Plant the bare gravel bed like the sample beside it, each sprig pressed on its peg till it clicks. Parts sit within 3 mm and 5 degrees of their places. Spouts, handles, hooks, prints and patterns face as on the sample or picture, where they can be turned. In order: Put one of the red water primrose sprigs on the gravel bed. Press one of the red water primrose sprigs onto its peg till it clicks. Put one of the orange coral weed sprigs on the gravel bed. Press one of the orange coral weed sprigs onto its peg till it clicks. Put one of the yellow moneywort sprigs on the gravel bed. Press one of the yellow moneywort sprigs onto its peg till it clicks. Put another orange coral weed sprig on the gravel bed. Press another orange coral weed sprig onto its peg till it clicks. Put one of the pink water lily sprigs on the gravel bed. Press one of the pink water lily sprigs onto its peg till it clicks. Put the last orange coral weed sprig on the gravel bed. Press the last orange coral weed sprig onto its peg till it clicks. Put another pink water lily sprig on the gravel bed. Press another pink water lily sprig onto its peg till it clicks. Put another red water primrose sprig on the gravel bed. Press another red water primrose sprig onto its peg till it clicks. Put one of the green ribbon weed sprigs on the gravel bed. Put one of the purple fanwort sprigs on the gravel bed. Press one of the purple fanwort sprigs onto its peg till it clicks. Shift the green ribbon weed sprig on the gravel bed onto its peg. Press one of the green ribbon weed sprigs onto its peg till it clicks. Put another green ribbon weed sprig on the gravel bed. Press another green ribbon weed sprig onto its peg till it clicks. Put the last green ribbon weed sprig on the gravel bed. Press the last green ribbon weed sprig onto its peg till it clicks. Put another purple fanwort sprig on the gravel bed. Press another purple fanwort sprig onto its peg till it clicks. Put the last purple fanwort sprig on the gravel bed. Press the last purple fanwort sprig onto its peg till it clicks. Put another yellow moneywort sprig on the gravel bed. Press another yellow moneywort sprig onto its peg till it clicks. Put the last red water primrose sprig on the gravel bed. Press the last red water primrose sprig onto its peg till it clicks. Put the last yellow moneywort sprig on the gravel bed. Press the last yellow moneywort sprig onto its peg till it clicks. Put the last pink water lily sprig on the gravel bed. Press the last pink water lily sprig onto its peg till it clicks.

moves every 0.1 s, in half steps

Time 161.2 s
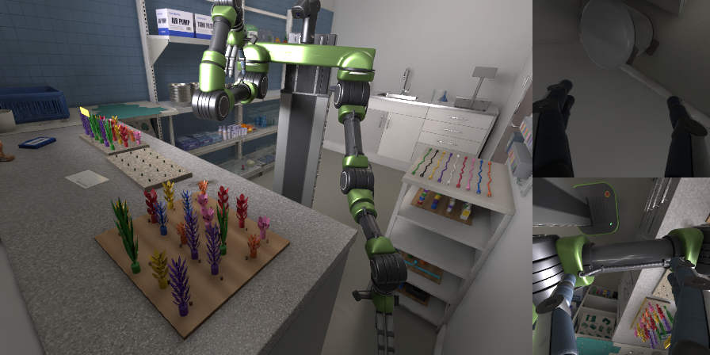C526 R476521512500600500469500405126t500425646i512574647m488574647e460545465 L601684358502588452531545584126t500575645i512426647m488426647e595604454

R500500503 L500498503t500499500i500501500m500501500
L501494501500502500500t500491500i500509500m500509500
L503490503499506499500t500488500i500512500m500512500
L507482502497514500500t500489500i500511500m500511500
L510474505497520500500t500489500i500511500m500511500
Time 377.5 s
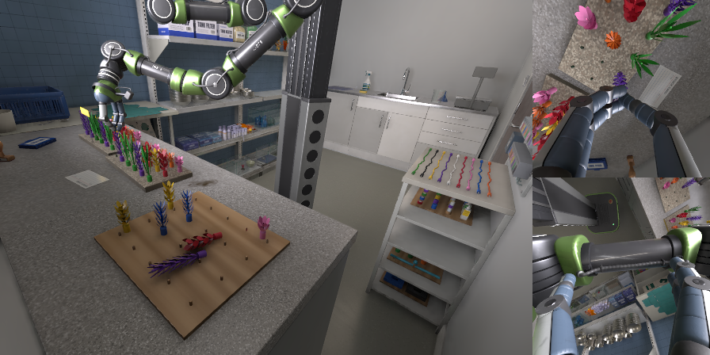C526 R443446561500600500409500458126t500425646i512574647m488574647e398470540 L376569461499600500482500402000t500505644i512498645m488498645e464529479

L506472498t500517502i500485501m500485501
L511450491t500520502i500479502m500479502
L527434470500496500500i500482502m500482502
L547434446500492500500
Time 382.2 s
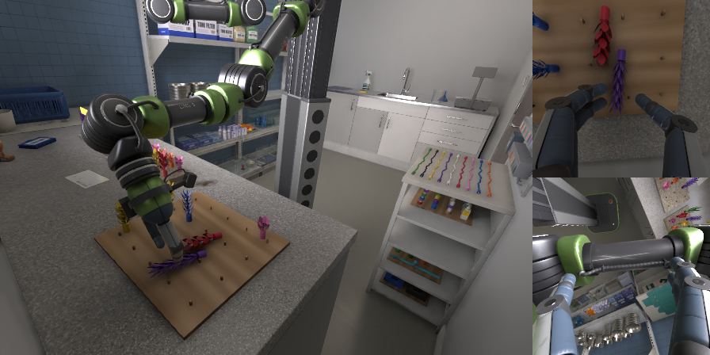C526 R443446561500600500409500458126t500425646i512574647m488574647e398470540 L466587338513598512566500425039t500528645i512473647m488473647e492522418

hold
hold
L506508511
L510522515500498500500
L510538515
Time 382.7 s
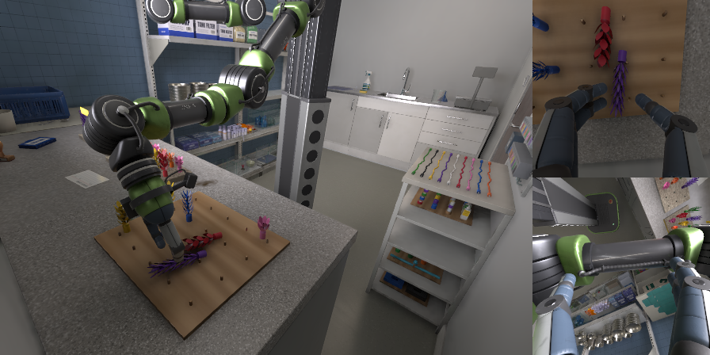C526 R443446561500600500409500458126t500425646i512574647m488574647e398470540 L466588338513598512566500425039t500528645i512473647m488473647e493523419

L506548511
L504550507
L501544504t500496500i500504500m500505500
L501534504t500488500i500512500m500513500
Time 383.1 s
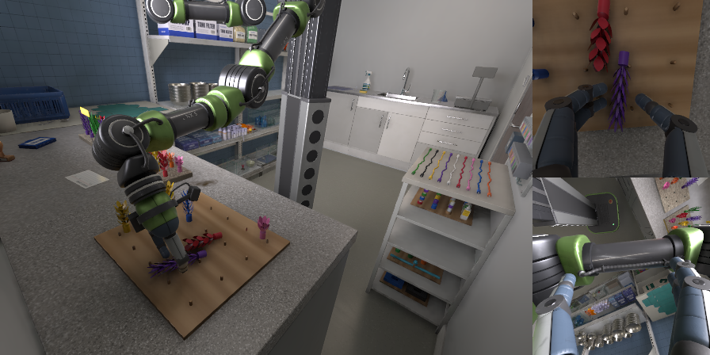C526 R443446561500600500409500458126t500425646i512574647m488574647e398470540 L467596339513598512567500425038t500528645i512473647m488473647e492522418

L501522504t500488500i500512500
Lt500498499i500502499m500502499
L503504503t500496498i500503498m500503498
Lt500494497i500504498m500504497
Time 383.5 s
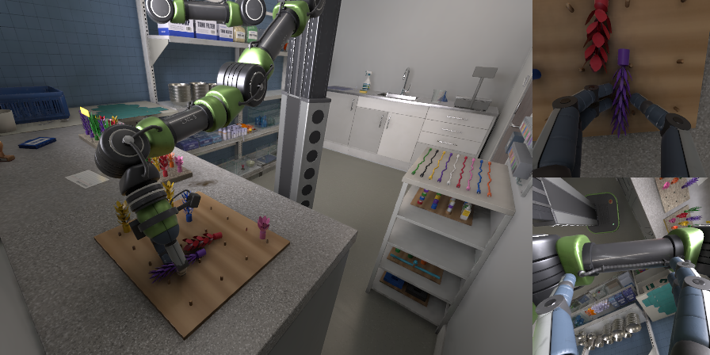C526 R443446561500600500409500458126t500425646i512574647m488574647e398470540 L466599339513598512567500425023t500521645i512480646m488480647e492521417

Li500504499
Lt500495499m500504499
Lt500496499
hold
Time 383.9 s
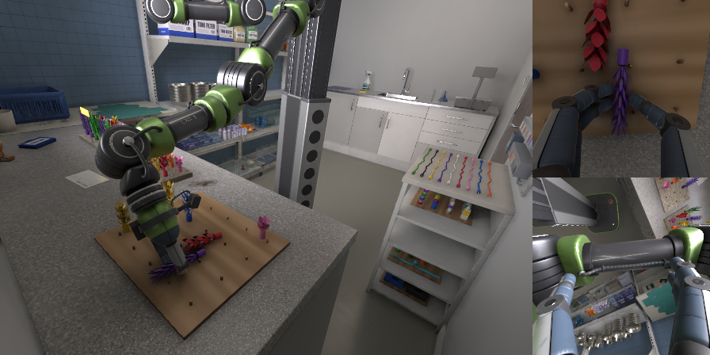C526 R443446561500600500409500458126t500425646i512574647m488574647e398470540 L466599339513598512567500425021t500519644i512481646m488481646e492521417

Lm500504499
hold
hold
L503484503
L501468502
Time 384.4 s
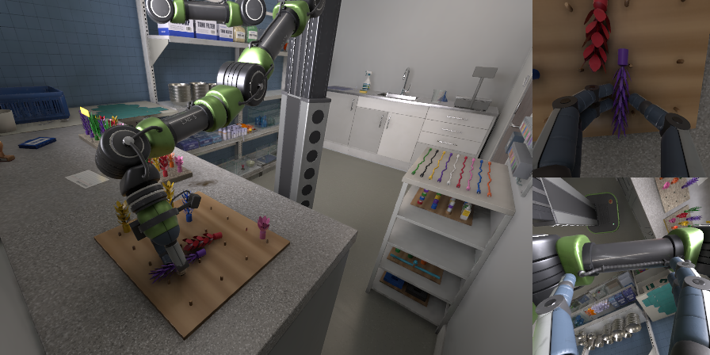C526 R443446561500600500409500458126t500425646i512574647m488574647e398470540 L467599339513598512567500425020t500519644i512482646m488482646e492521417

L501444502t500496499
L500422503
L501398504
L501386504i500504499
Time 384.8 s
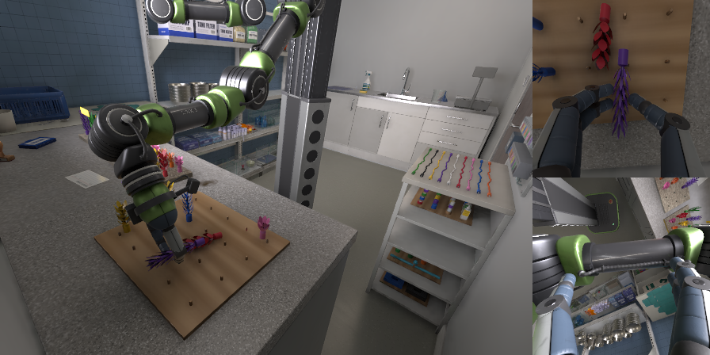C526 R443446561500600500409500458126t500425646i512574647m488574647e398470540 L466589339513598512567500425019t500518644i512482646m488482646e493524419

L504402505493494501500
L507430502484488503500
L511472501473482504500
L514502499467476507500
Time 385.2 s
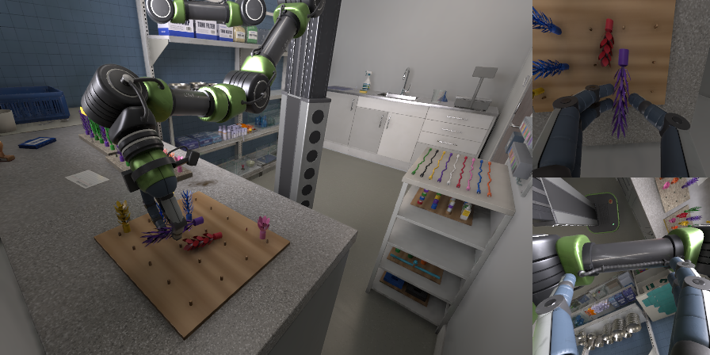C526 R443446561500600500409500458126t500425646i512574647m488574647e398470540 L467576339511599505570496429019t500518644i512482646m488482646e494527422

L516520497461474509500
L519524498459474510500
L520524499458474511500
L520520499458476511500
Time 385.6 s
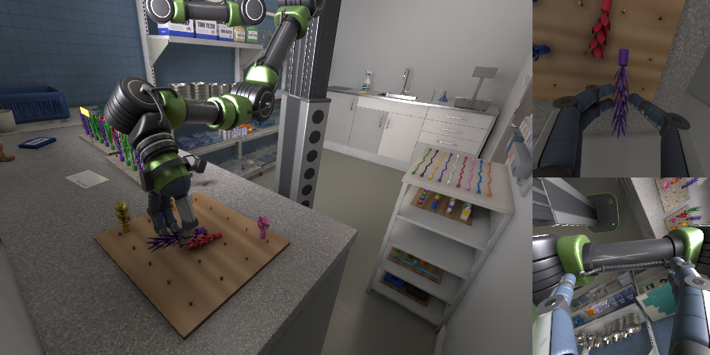C526 R443446561500600500409500458126t500425646i512574647m488574647e398470540 L469580337507599485580486442019t500518644i512482646m488483646e498535429

L521516501459476513500
L523512502457478514500
L525506503457478514500
L528500506456480515500
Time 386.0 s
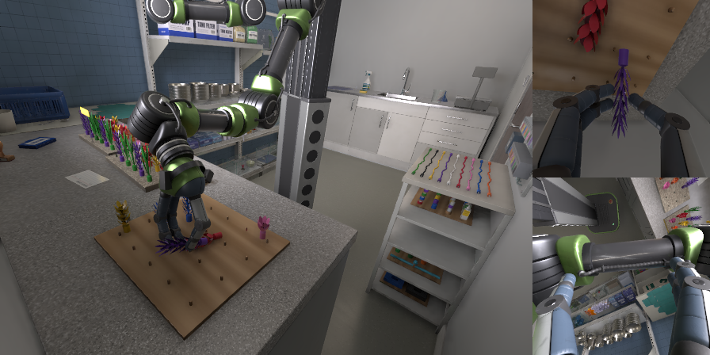C526 R443446561500600500409500458126t500425646i512574647m488574647e398470540 L473583337503593464588480456019t500518644i512482646m488483646e503541437

L526496507456480515500
L527492511457482517500
L529486513456482518500
L530480514456484518500
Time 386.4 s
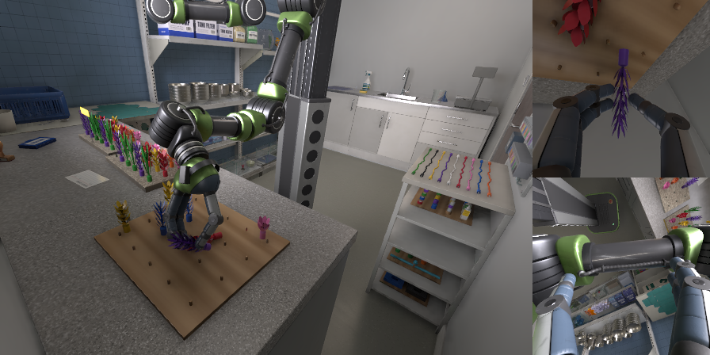C526 R443446561500600500409500458126t500425646i512574647m488574647e398470540 L477581337500582443593480471019t500518644i512482646m488483646e508547446

L530476517456484518500
L531472519456486518500
L532466523455486521500
L531462526455488521500
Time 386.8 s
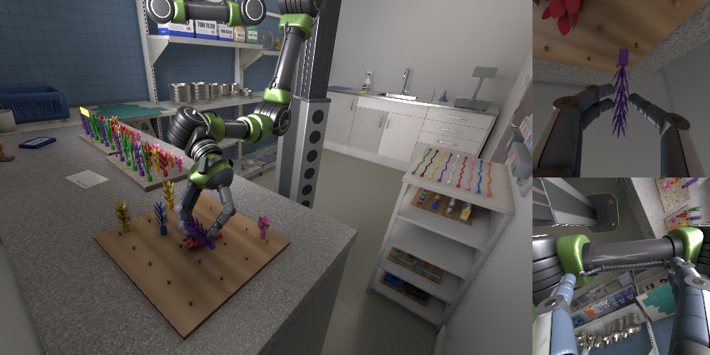C526 R443446561500600500409500458126t500425646i512574647m488574647e398470540 L481577339498566425597484483019t500518644i512482646m488483646e514551456

L532456530455490521500
L532454533455492521500
L533450535456492523500
L532454536458494521500
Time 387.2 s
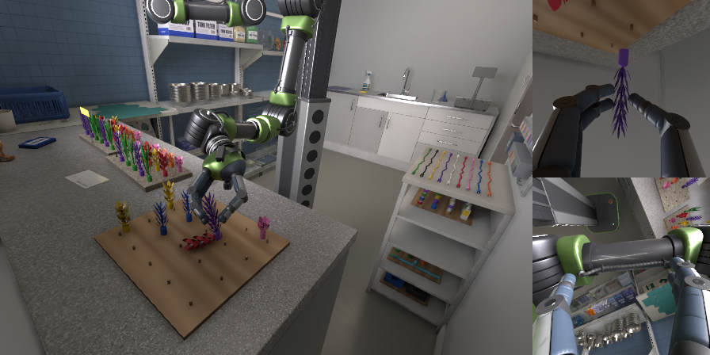C526 R443446561500600500409500458126t500425646i512574647m488574647e398470540 L486570343495546411599493491019t500518644i512482646m488483646e520554465

L526482528467496517500
L516518520478496511500
L509542511
L505550506
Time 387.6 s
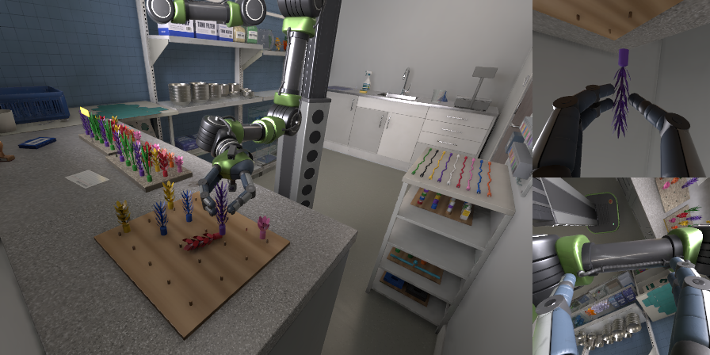C526 R443446561500600500409500458126t500425646i512574647m488574647e398470540 L489569347495532405600499494019t500518644i512482646m488483646e524556471

L504544505498500501500
L503534503
L503522503
hold
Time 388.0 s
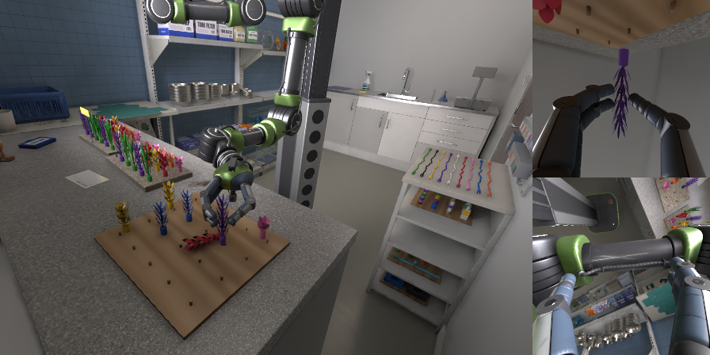C526 R443446561500600500409500458126t500425646i512574647m488574647e398470540 L489576347494531405600499494019t500518644i512482646m488483646e525556472

hold
hold
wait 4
L503500500
hold
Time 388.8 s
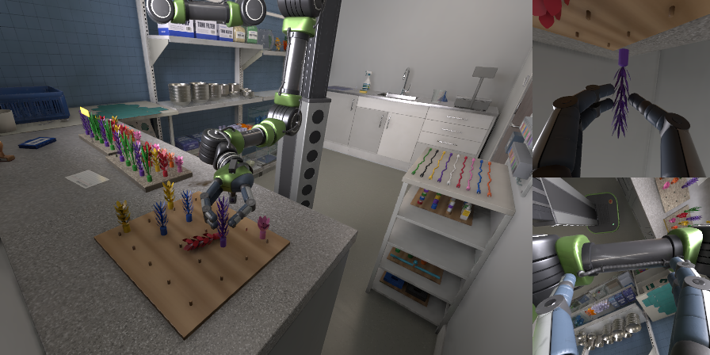C526 R443446561500600500409500458126t500425646i512574647m488574647e398470540 L489577347494531405600499494019t500518644i512482646m488483646e525556472

hold
L501498502
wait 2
L502514509496500495500
L503530513494500492500
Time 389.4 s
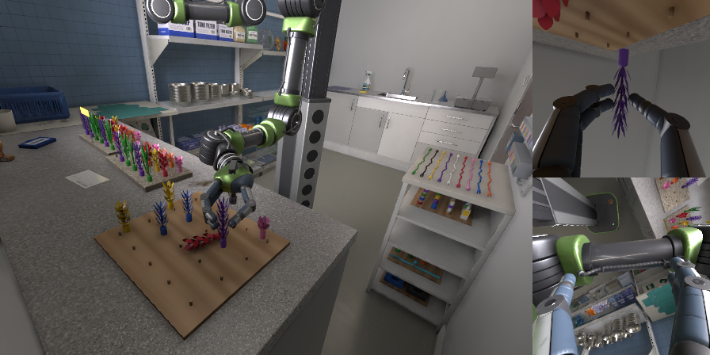C526 R443446561500600500409500458126t500425646i512574647m488574647e398470540 L489578347495530405600498494019t500518644i512482646m488483646e525556472

L503544513494500492500
L502546509
L502542506
L501534504
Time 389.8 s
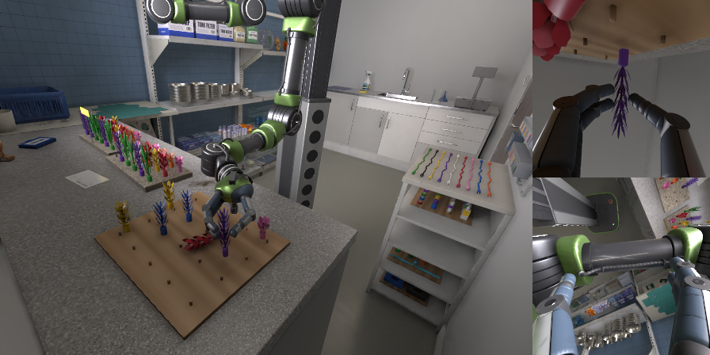C526 R443446561500600500409500458126t500425646i512574647m488574647e398470540 L490585348496528404600495494019t500518644i512482646m488483646e525556472

L501526502
L501518502
L501512502
hold
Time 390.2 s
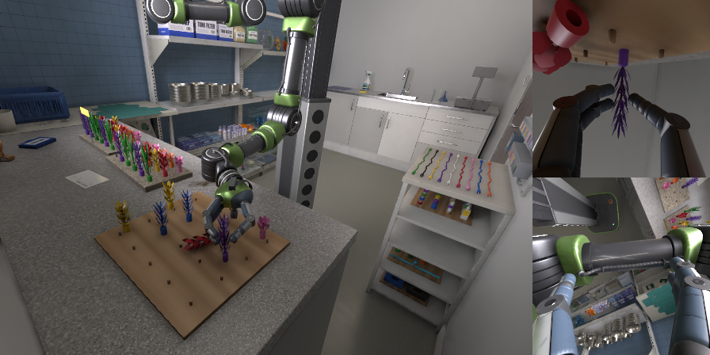C526 R443446561500600500409500458126t500425646i512574647m488574647e398470540 L489588348496528404600495494019t500518644i512482646m488483646e524556472

hold
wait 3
Lt500498500i500501500m500502500
L501498502t500499500i500500501m500500501
Lt500502500i500498500m500498500
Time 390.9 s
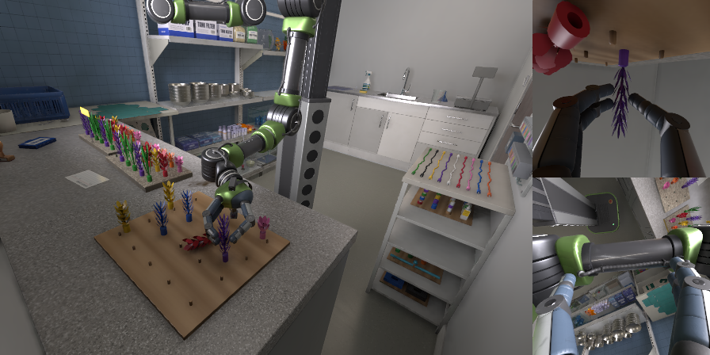C526 R443446561500600500409500458126t500425646i512574647m488574647e398470540 L489588349496528404600495494020t500519645i512482646m488482646e524556472

Lt500503500i500497500m500497500
Lt500504499i500496499m500496499
Lt500508500i500492500m500491500
Lt500510500i500491500m500490500
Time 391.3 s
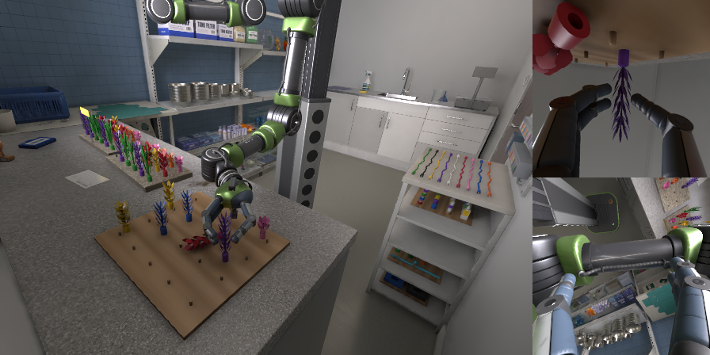C526 R443446561500600500409500458126t500425646i512574647m488574647e398470540 L489588349496528404600495494029t500523644i512477646m488478646e524556472

Lt500508501i500492501
Lt500505501
hold
Lm500499500
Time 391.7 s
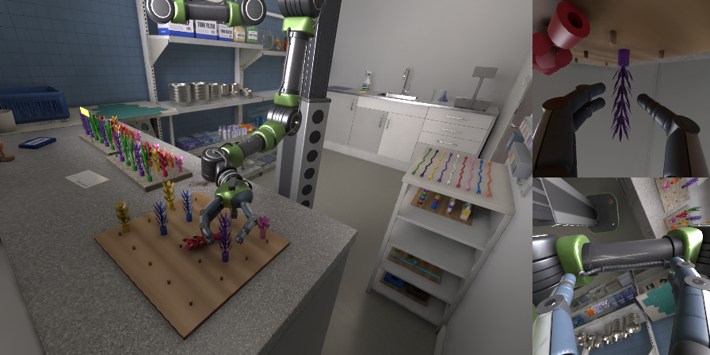C526 R443446561500600500409500458126t500425646i512574647m488574647e398470540 L489588349496528404600495494044t500531645i512470647m488470646e524556472

Lt500501500i500499500
hold
hold
hold
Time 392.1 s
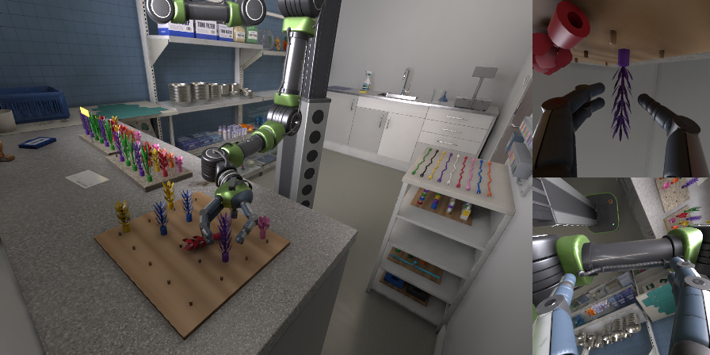C526 R443446561500600500409500458126t500425646i512574647m488574647e398470540 L489588349496528404600495494045t500532645i512469647m488470646e524556472

hold
L502496506
L503492513
L503484526
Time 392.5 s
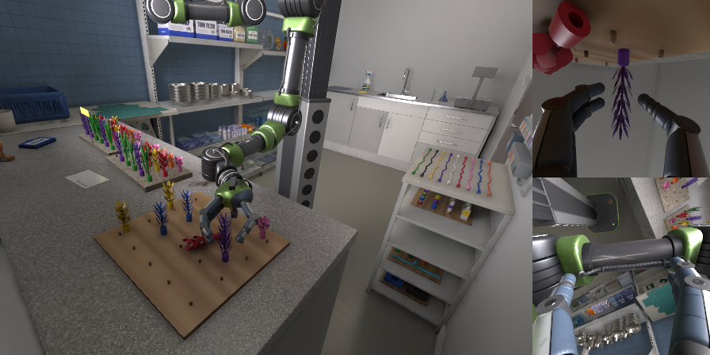C526 R443446561500600500409500458126t500425646i512574647m488574647e398470540 L489588349496528404600495494046t500532645i512469647m488470646e525556472

L504476540
L503468552
L504466559
L503468554
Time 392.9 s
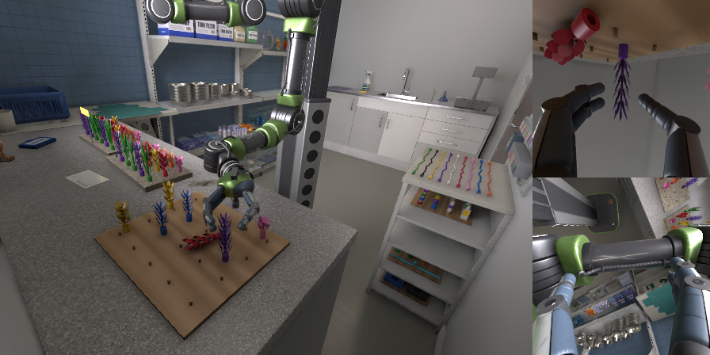C526 R443446561500600500409500458126t500425646i512574647m488574647e398470540 L490584356496528404600495494046t500532645i512469647m488470646e528556477

L504474543
L503482529
hold
hold
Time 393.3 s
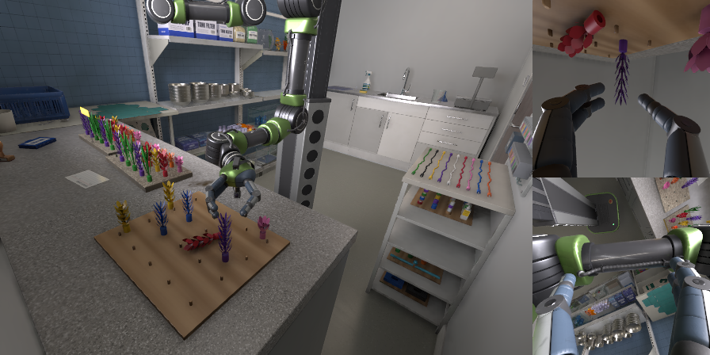C526 R443446561500600500409500458126t500425646i512574647m488574647e398470540 L490580361496528404600495494046t500532645i512469647m488470646e531556481

hold
hold
hold
L501486502t500495500i500505500m500504500
L500470500
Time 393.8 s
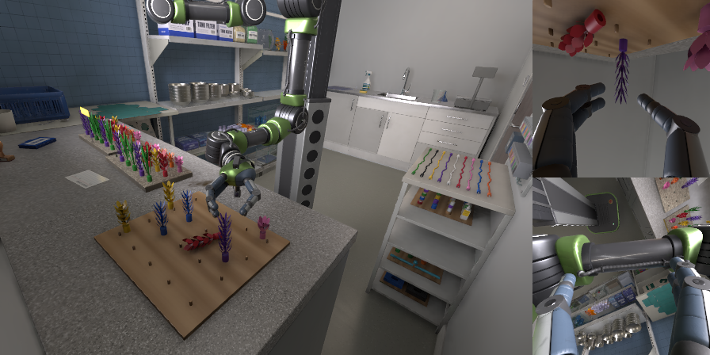C526 R443446561500600500409500458126t500425646i512574647m488574647e398470540 L490580362496528404600495494042t500530645i512471647m488471646e531556481

L499448498t500495500i500505500m500504500
L499428498t500499500i500501500m500501500
L500404500t500495499i500504499m500503500
L503390500t500499500i500501500m500500501
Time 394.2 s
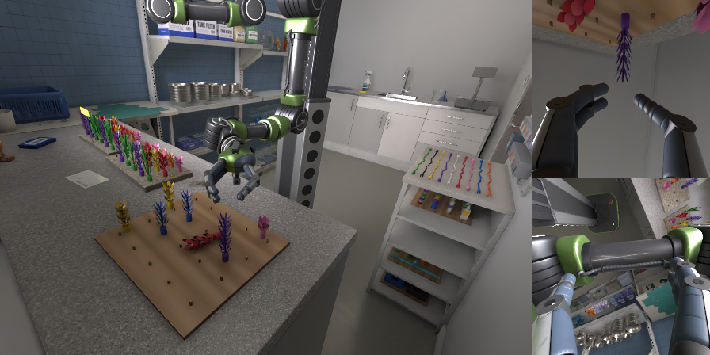C526 R443446561500600500409500458126t500425646i512574647m488574647e398470540 L490568361496528404600495494034t500526645i512475646m488474646e531556481

L503402495507500496500t500496499i500504499m500503500
L504430489518498493500t500501500i500500501m500501500
L501466479530498489500i500499500
L500494472537500485500
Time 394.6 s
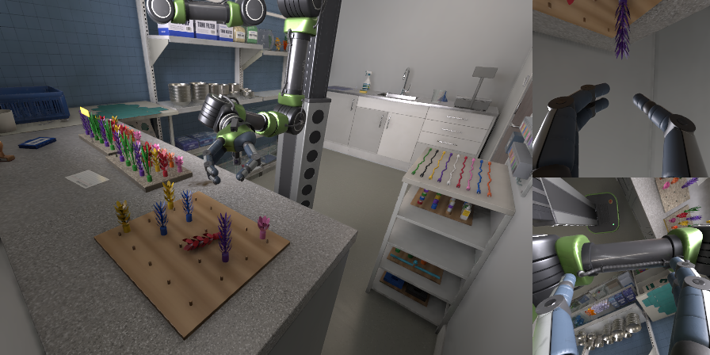C526 R443446561500600500409500458126t500425646i512574647m488574647e398470540 L490558359498538408600492494033t500525645i512476647m488475646e529556478

L498508468541502484500t500501501i500499500
L497514471544504485500
L497512474544506485500
L495510475544508485500
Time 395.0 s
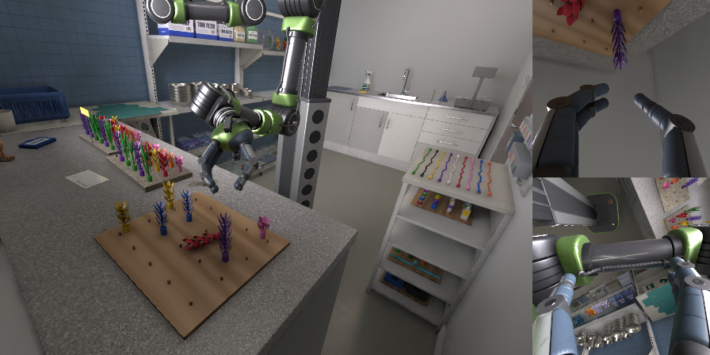C526 R443446561500600500409500458126t500425646i512574647m488574647e398470540 L489561355500559419598485489034t500526646i512475647m488475646e522555469

L495504478544510485500
L496500480545512486500
L495496481544514487500
L495492484544516487500
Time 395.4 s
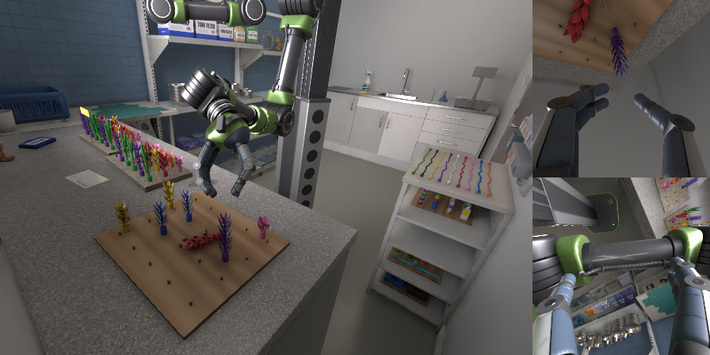C526 R443446561500600500409500458126t500425646i512574647m488574647e398470540 L488562351500577436596482479034t500526646i512475647m488475646e517553460

L494488487542520489500
L496482488544522490500
L500476490542524491500
L498472491539524491500
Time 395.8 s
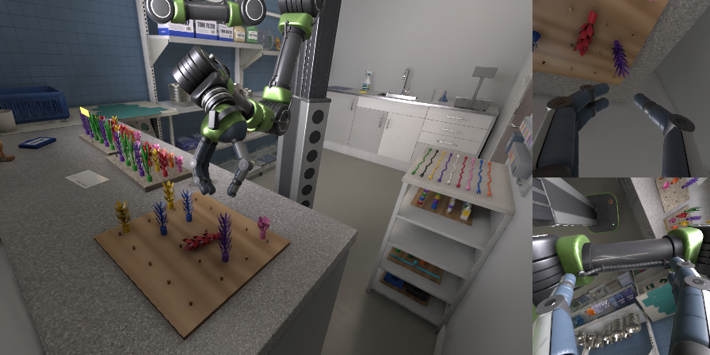C526 R443446561500600500409500458126t500425646i512574647m488574647e398470540 L487560350499590455592483464034t500526646i512475647m488475646e512549450

L501468492539526491500
L502464493536528491500
L505460493536530491500
L506456495535532492500
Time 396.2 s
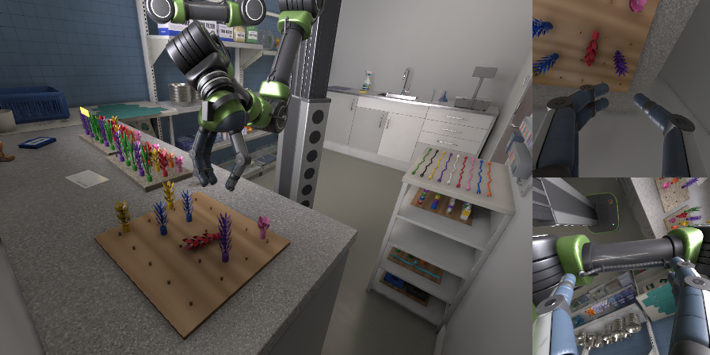C526 R443446561500600500409500458126t500425646i512574647m488574647e398470540 L487555349498597475584488447034t500526646i512475647m488475646e509545440

L507452496533534493500
L510450497533534493500
L512446496531536493500
L513454494529534494500
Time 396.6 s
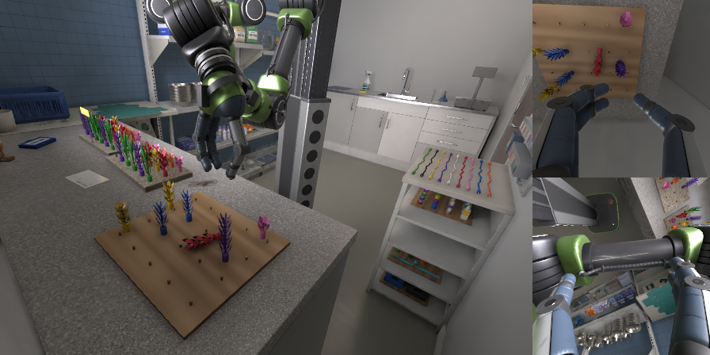C526 R443446561500600500409500458126t500425646i512574647m488574647e398470540 L489547348499600493572496431034t500526646i512475647m488475646e507540431

L511502494520526496500
L507556496
L504592499
L503600503
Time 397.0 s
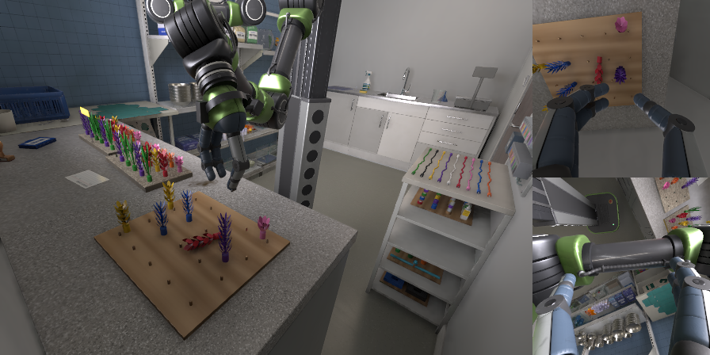C526 R443446561500600500409500458126t500425646i512574647m488574647e398470540 L490555347500600500566500425034t500526646i512475647m488475646e509539430

L501586504
L501570507
L501550507
L501534507
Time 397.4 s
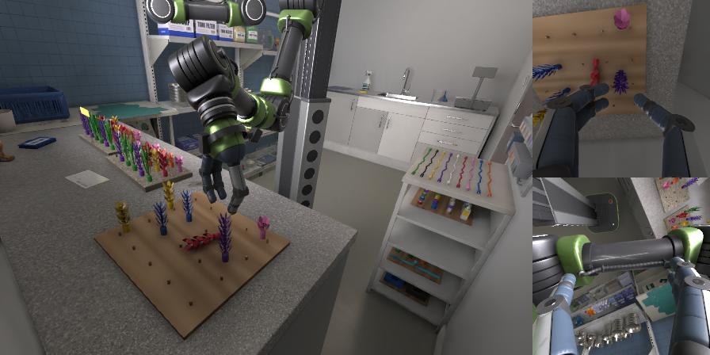C526 R443446561500600500409500458126t500425646i512574647m488574647e398470540 L490566347500600500566500425034t500526646i512475647m488475646e510542434

L501518504
L501510504
hold
hold
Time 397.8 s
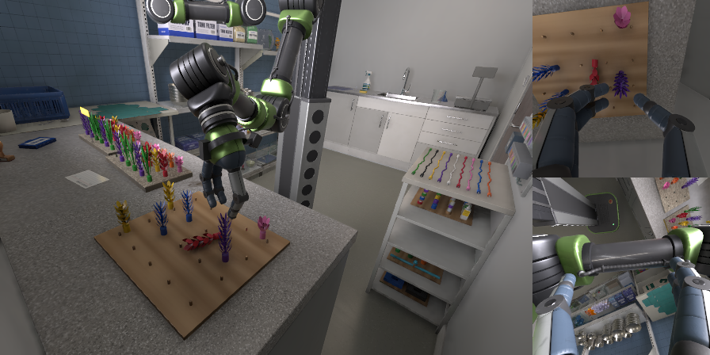C526 R443446561500600500409500458126t500425646i512574647m488574647e398470540 L490568348500600500566500425034t500526646i512475647m488475646e511543435

L501498502
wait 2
L504518502
L506542501
L506564501
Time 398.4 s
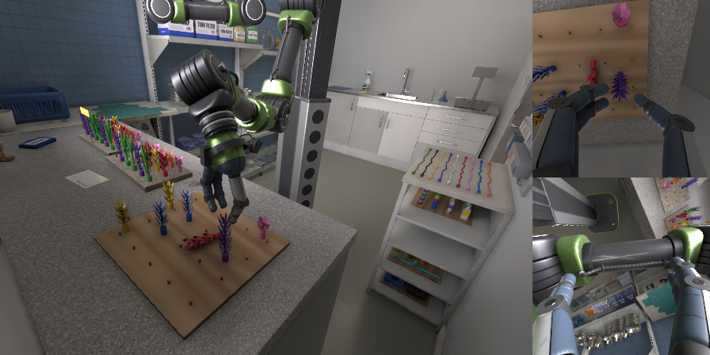C526 R443446561500600500409500458126t500425646i512574647m488574647e398470540 L490572347500600500566500425034t500526646i512475647m488475646e511543436

L504572502t500495500i500504500m500504500
L501562502t500494500i500505500
L501546504t500494500i500505500m500505500
L500526503t500494500i500505500m500505500
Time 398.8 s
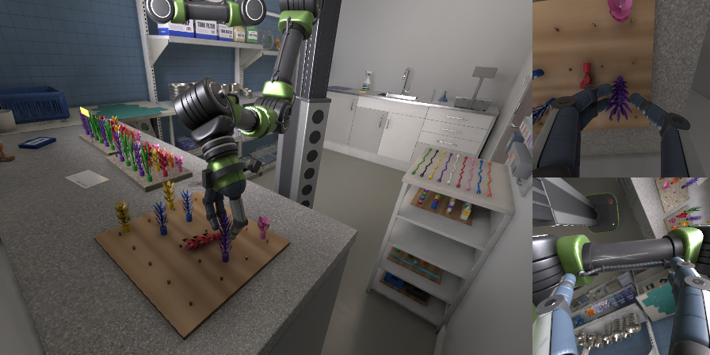C526 R443446561500600500409500458126t500425646i512574647m488574647e398470540 L490582347500600500566500425024t500520646i512480647m488480646e512545438

L500512503i500505500m500505500
Lt500499499i500501500m500501500
Lt500496498i500502499m500502499
Lt500493497i500504498m500504498
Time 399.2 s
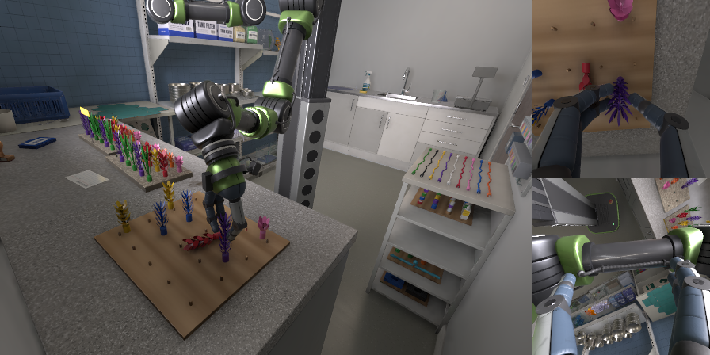C526 R443446561500600500409500458126t500425646i512574647m488574647e398470540 L490583347500600500566500425020t500518645i512481646m488481646e512545438

L501502502
Li500504499
Lm500504499
L503498503
L503486503
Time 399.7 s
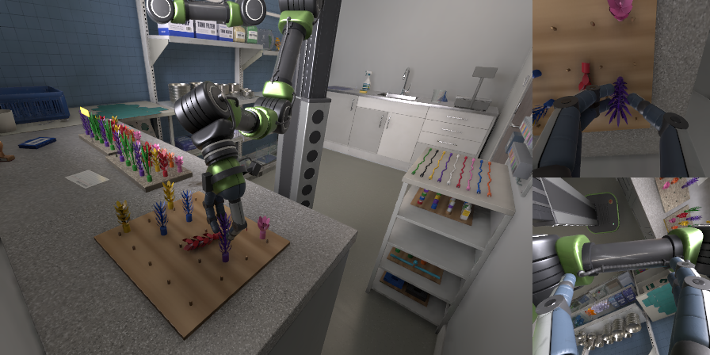C526 R443446561500600500409500458126t500425646i512574647m488574647e398470540 L490583347500600500566500425018t500517644i512482646m488482646e512545438

L503472503
L500446503
L495426507
L481406521500502500500
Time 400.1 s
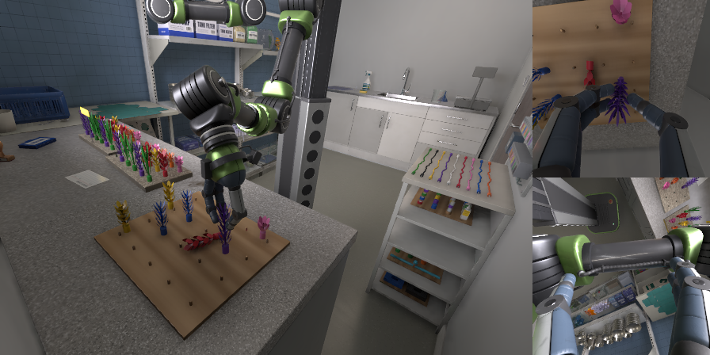C526 R443446561500600500409500458126t500425646i512574647m488574647e398470540 L490575347500600500566500425017t500516644i512482646m488482646e512544437

L465398539500504500500
L443404562500508500500
L424416580502512499500t500496499i500504499m500505499
L409434595502514499500
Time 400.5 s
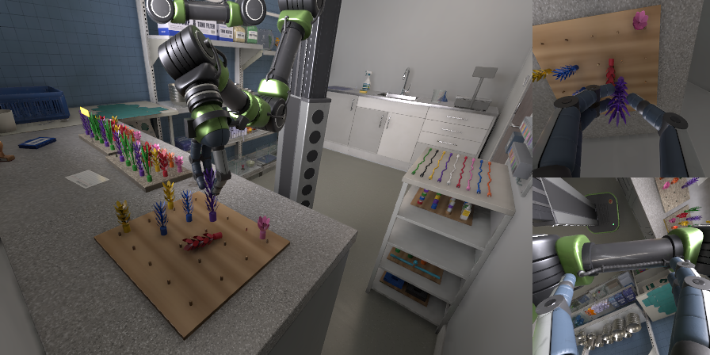C526 R443446561500600500409500458126t500425646i512574647m488574647e398470540 L481560357500600500562500422017t500516644i512483646m488482646e508543438

L400450602502516499500
L397464605501518502500t500495499
L397472608501520502500
L395476609500522503500
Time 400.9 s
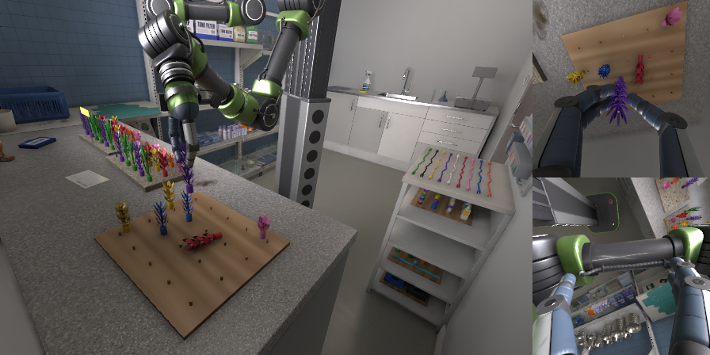C526 R443446561500600500409500458126t500425646i512574647m488574647e398470540 L464555373500600500554500416016t500516645i512483646m488483646e502544444

L395476609498524501500
L395478609496528501500
L395478609494530502500
L395478609493532504500
